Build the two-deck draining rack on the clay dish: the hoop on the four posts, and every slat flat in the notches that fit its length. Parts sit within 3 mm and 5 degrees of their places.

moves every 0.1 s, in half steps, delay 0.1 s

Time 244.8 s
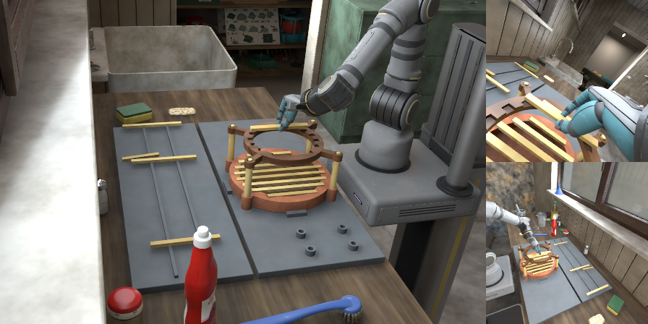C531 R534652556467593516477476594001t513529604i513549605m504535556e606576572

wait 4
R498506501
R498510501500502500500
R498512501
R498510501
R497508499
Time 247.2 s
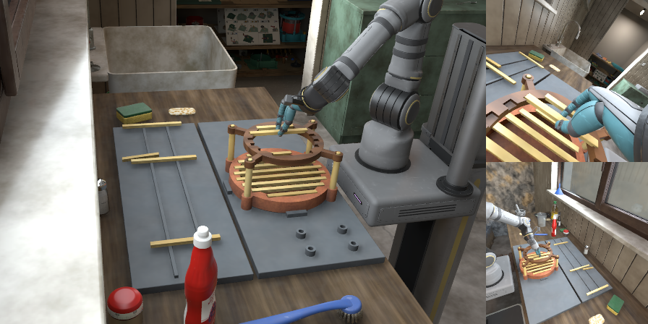C531 R534656556471596500477493597001t513529605i513550606m505534555e609576575

Rt500498499i500502499
Rt500498500i500502500
Ri500502500
Rm500501501
Rm500500502
R498498501m500502504
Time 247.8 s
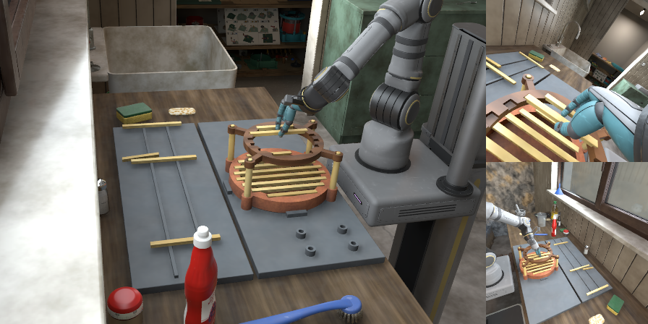C531 R534656556471596500477493597005t513526605i513553606m505535556e609576575

Rm500501504
R498496501
R498492501
R498482501m500500502
R495472503
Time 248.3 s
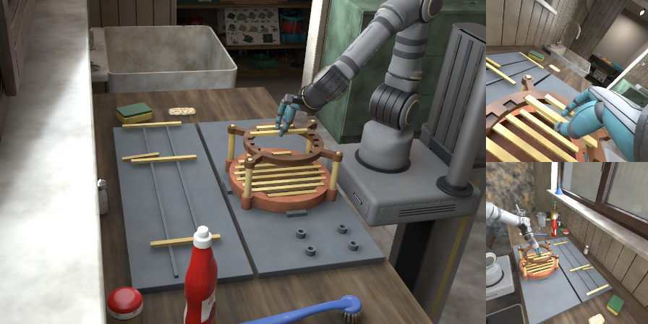C531 R534655556471596500477493597006t513525605i513553606m505536560e609576576

R480464513499500498500
R459460528m500501501
R430466546497498499500
R409476562
R393490571497500499500
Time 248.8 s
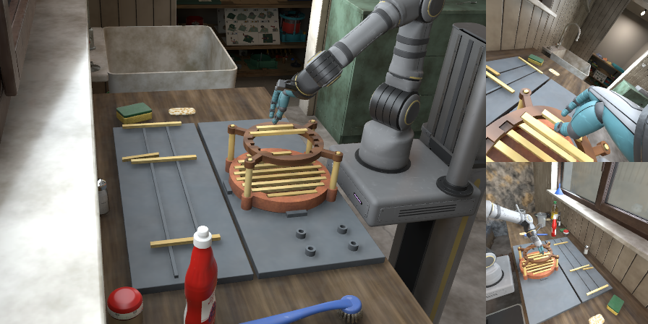C531 R530648559472596500477494597007t513525605i513553606m505536562e610576577

R389500576497500499500
R388508577
R389512576
R389516576498498501500
R389520576
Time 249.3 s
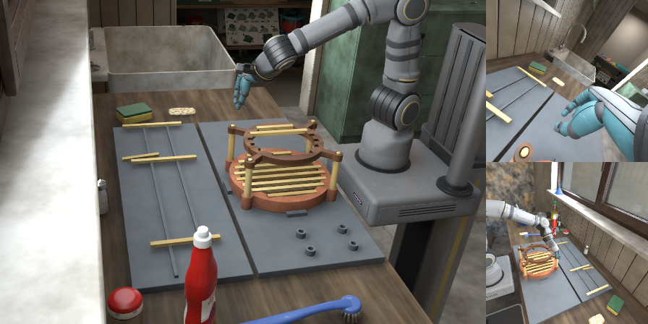C531 R505647575473596497476496597007t513525605i513553606m505537562e597577569

R391526575
R390530573498500501500
R392534572497500502500
R392538572
R393544571
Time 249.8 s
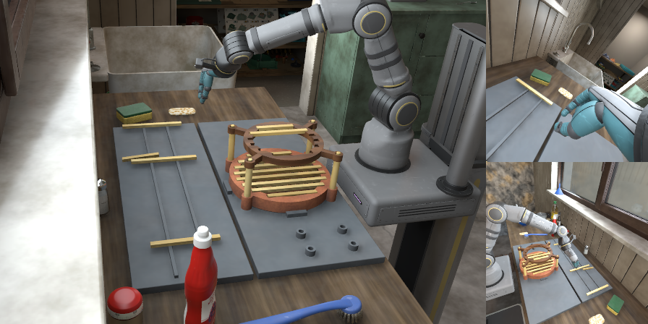C531 R483652590474596496476497597007t513525605i513553606m505537562e576584564

R395550570498498501500
R400560567
R405566564496498500500
R419572555
R435572543
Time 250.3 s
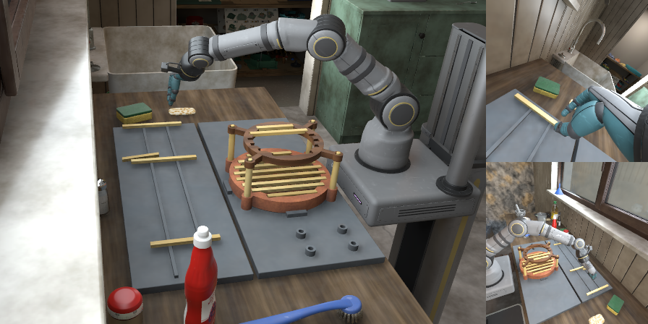C531 R458664606474596494475499597007t513525605i513553606m505537562e555602570

R459566528
R475554513
R488536507
R495520503
hold
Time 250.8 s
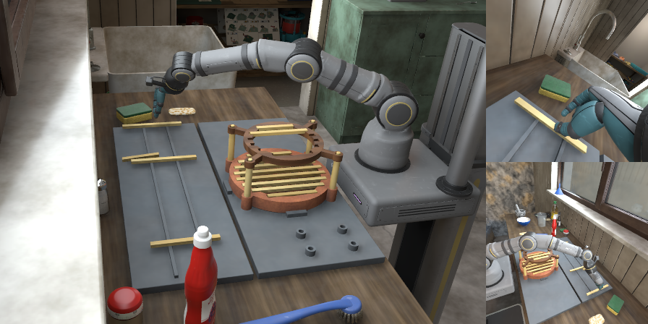C531 R449677613474596493475500597007t513525605i513553606m505537562e546617575

R500502500
hold
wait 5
R502500499
hold
hold
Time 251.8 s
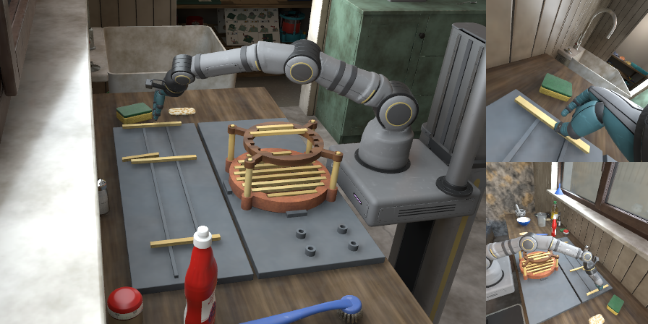C531 R449678613473596493475500597007t513525605i513553606m505537562e546618575

hold
R500512500t500498500i499502500
R498524501
R498532501
R500530500i500501500
R500522500
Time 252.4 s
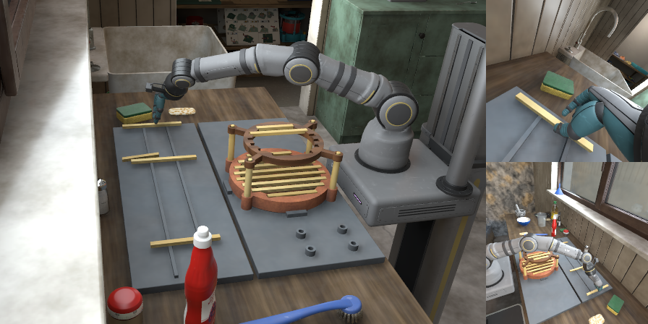C531 R449681613473596493475500597009t512524605i513555606m505537562e545619575

R500516500
hold
R500504500
hold
hold
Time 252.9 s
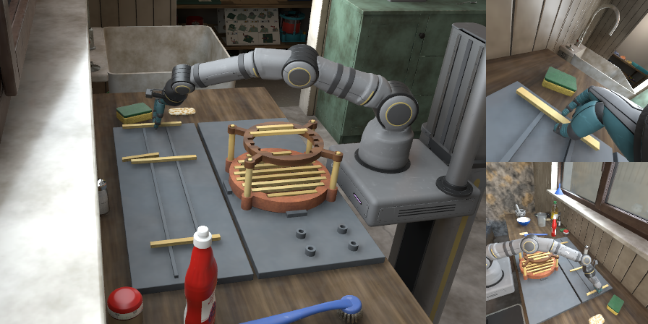C531 R449685613473596493475500597009t512524605i513555606m505537562e545621575

Rt500506500i500494500
hold
Rt500506500i500494500
Rt500506500i501493500
Rt501504499i501495499
Rt501506498i502493497m500500497
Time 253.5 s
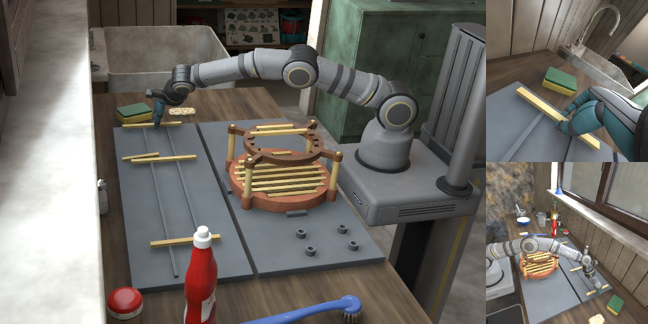C531 R449685613473596493475500597002t512528605i513550607m505537562e545621575

R500498500i501493496
R500494500
R500482500i500495498m501500497
R502468499
R507450496
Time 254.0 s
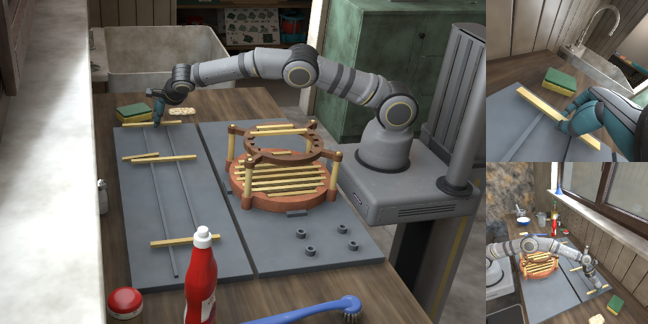C531 R449684613473596493475500597002t513528605i513549605m505537560e545620575

R517434489503502501500m500500498
R533422477
R552416463506500501500
R569418452506500501500
R580428443507500500500
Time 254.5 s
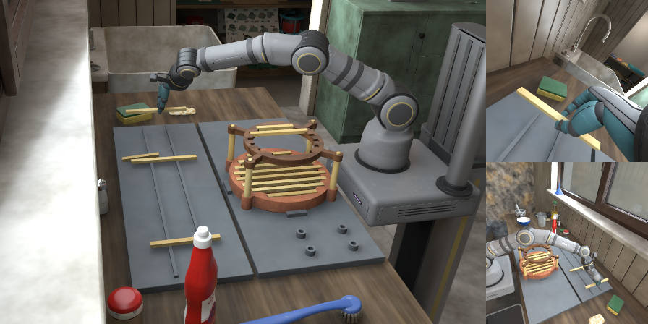C531 R452672610473596495475499597002t513529605i513549606m506537556e550608571

R587438439507500500500
R592446436507500500500
R595452434507500500500
R597458433507502500500
R598464430506502501500
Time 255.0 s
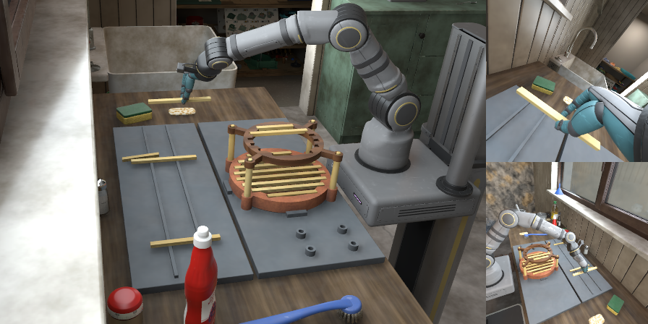C531 R470657597471596500475493596002t513529605i513549606m506537556e569589561

R598468430506500501500
R598472430507500500500
R599476431507500500500
R598480430507502500500
R599482429507502500500
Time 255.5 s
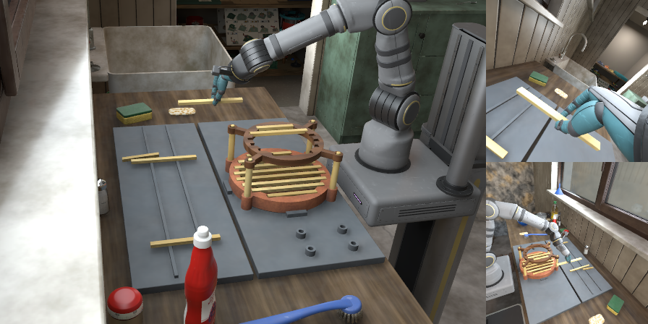C531 R494649580470595505475487596002t513529605i513549606m506537556e590579563

R599484429507500500500
R601488428507500500500
R599492429507500500500
R599498429507502500500
R596504431508502502500
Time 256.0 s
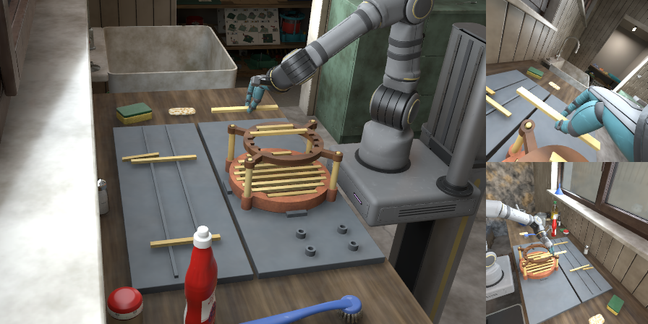C531 R514646566468594509475483595002t513529605i513549606m506537556e603576572

R592512436508502502500
R578518444
R560524456504500500500
R539526471
R519524486
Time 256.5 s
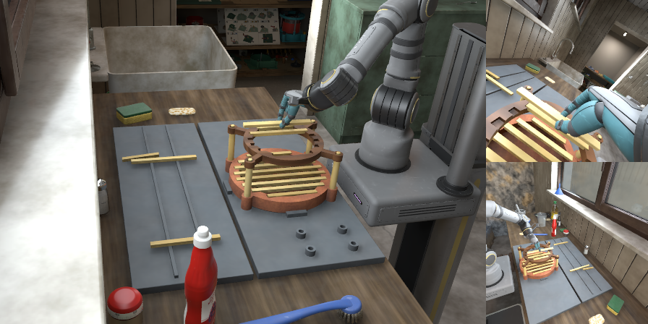C531 R535649552467593514476477594002t513529605i513549606m506537556e606576574

R506516494
hold
hold
R498500501
hold
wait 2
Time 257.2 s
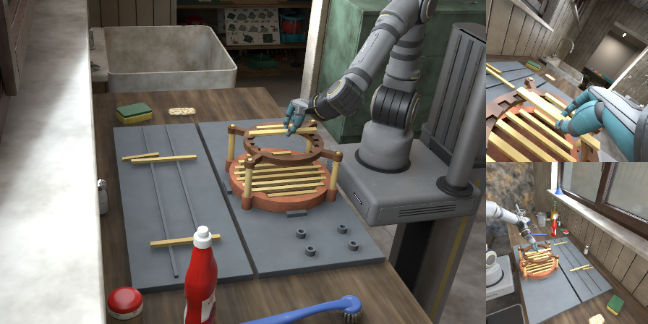C531 R538652550467593515476477594002t513529605i513549606m506537556e605576572

hold
R497500502
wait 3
Rt500506498m499498500
hold
Ri501494498
Rm500499499
hold
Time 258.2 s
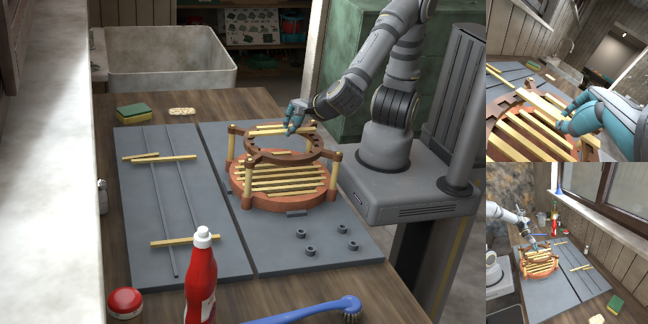C531 R538652550467593515476477594001t512529605i513549606m505535556e605576571

hold
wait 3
R498506501501502502500
R498512501502504503500
R498514501
R498512501
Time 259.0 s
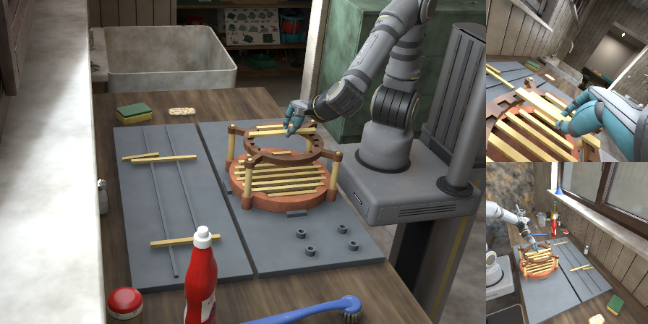C531 R538653550466593516477476594001t512529605i513549606m505535555e604576570

R498508501
hold
R499504498
R499502498499500498500
R498502501491500496500
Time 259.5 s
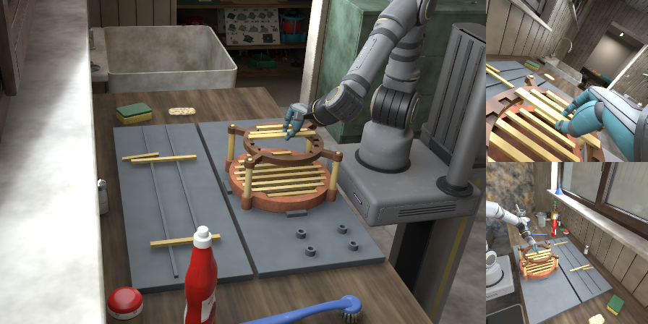C531 R538655550466593516478475594001t512529605i513549606m505535555e603576569

R498502504482500494500
R497504507475500494500
R497504507472500494500
R499502506481500496500
R498500504
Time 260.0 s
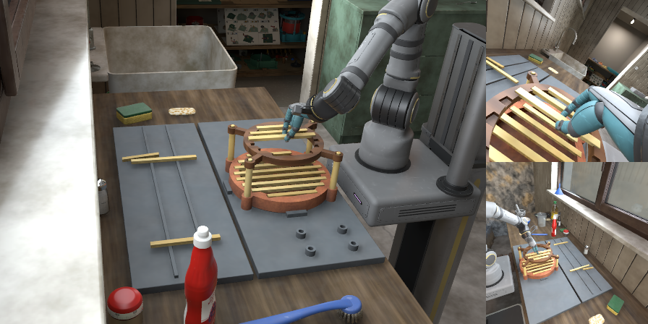C531 R538656550469595504477488597001t512529605i513549606m505535555e606576574

hold
hold
Rt501504499i501496499m500500499
Rt500502500i500499500
Rt500499500i500501500m500500501
Rt500499500i500501500m500500501
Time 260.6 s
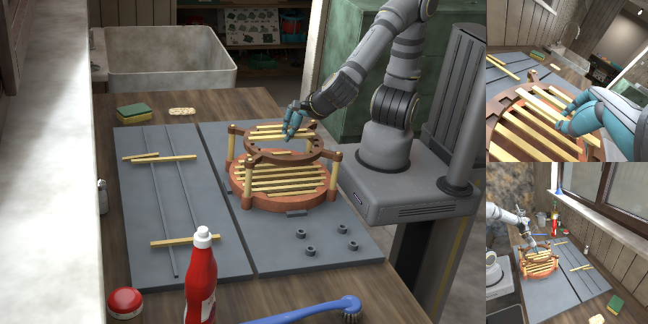C531 R538656550470595500477492597002t512528605i513550606m505535555e607576575

Rt500498500i500502500
Rt500497500i499502500
hold
Rt500499500m500500502
Rm500501503
hold
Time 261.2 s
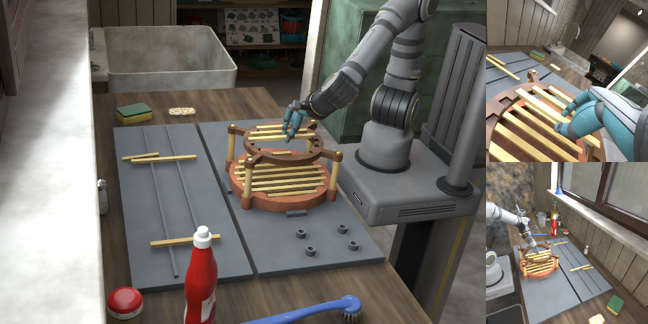C531 R538656550470595501477492597006t512525605i513552606m505535556e607576575

Rm500500502
R498498501m500500502
Rm500500502
R498496501
R498492501m500501502
R498482501
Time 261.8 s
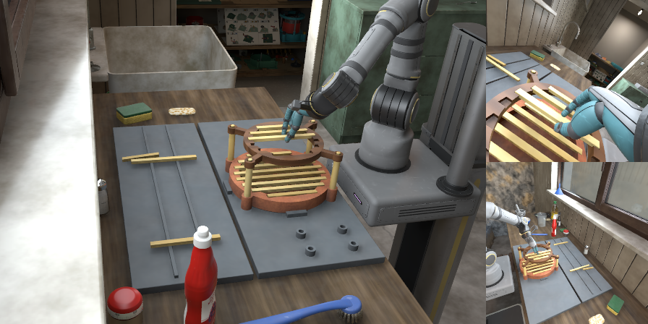C531 R538656550470595501477492597006t512525605i513553606m505535560e607576575

R495472503
R478462507499500498500m500501501
R454458510498500497500
R420466515499500494500
R392478520499500494500
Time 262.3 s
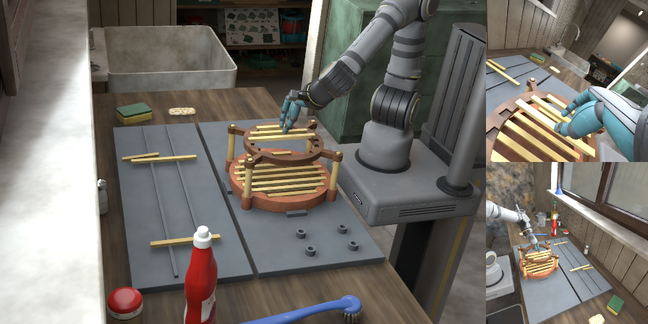C531 R535649551471596500477493597007t512525605i513553606m505536562e607576577

R374494524499498494500
R368506526499498494500
R366518527499498494500
R367526524499498494500
R369534525
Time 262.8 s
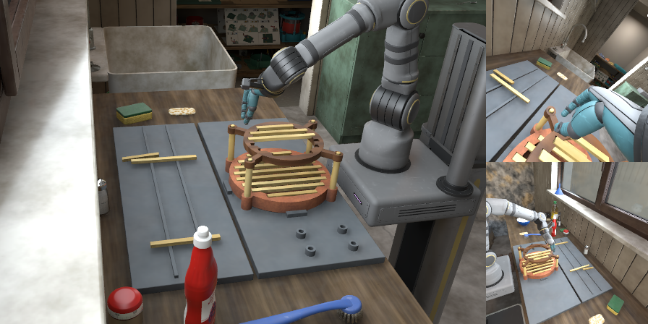C531 R509648555477597499477496597007t512525605i513553606m505537562e595578563

R371538524498498497500
R374546524498498497500
R377554525497498495500
R383564524497498495500
R391574521497498495500
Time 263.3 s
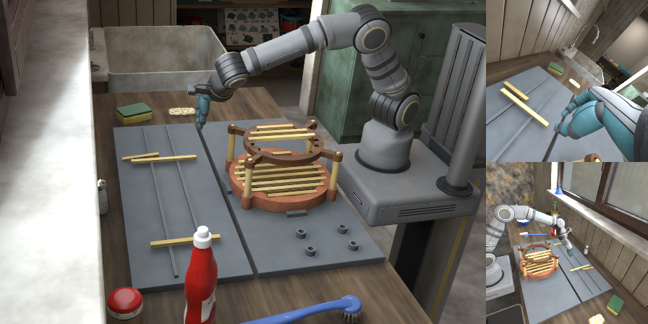C531 R481657560482598498476498597007t512525605i513553606m505537562e573589551

R409580517
R429580514499500498500
R456568509
R474554504
R489536502
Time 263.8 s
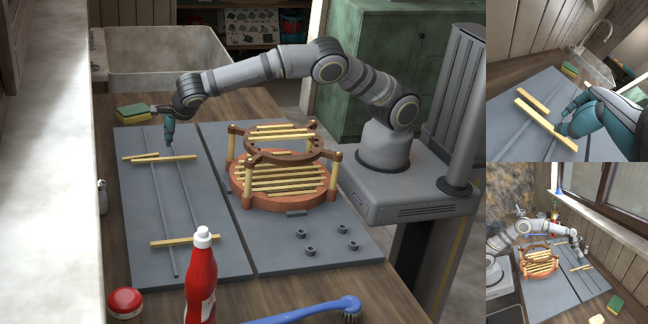C531 R463673564485599497475499597007t512525605i513553606m505537562e554608551

R496522500
hold
hold
hold
hold
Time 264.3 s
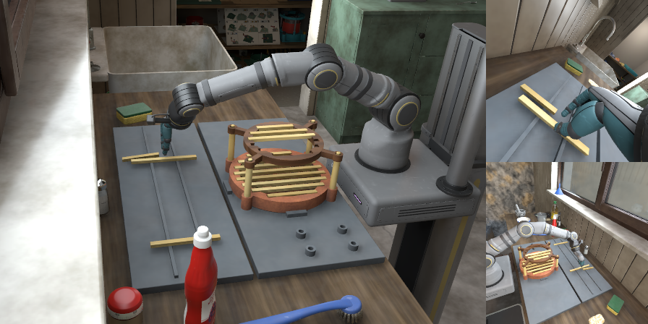C531 R461678564484599496475500597007t512525605i513553606m505537562e553611550

hold
hold
hold
R501500502499500498500
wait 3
R501512502500498500500t500498499i500502499
R502524503
R502532503
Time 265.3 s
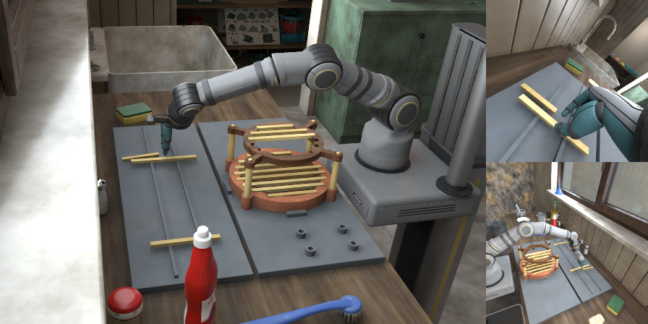C531 R461678564485599496475500597007t512525605i513553606m505537562e553611551

R501530502
R500524500
R500516500
R498508501
Rt501500501
